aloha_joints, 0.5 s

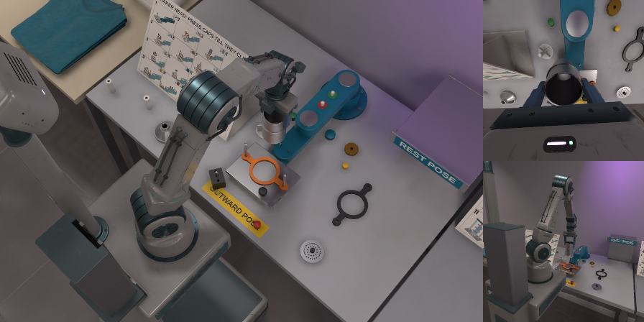R joints 27 20 31 116 -14 47 11, 491 0 221, 0 0 -100, 4 -100 0, 70. Torso joints 562. Base. Camera -160 -522 1555, 32 33 -89, 68 -73 -3
[0.463, 0.357, 0.546, 2.032, -0.248, 0.813, 0.185, 0.63, 0.562, 0.000, 0.000, 0.000]

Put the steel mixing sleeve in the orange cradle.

[0.587, 0.228, 0.522, 2.290, -0.183, 0.660, 0.067, 0.54, 0.562, 0.000, 0.000, 0.000]
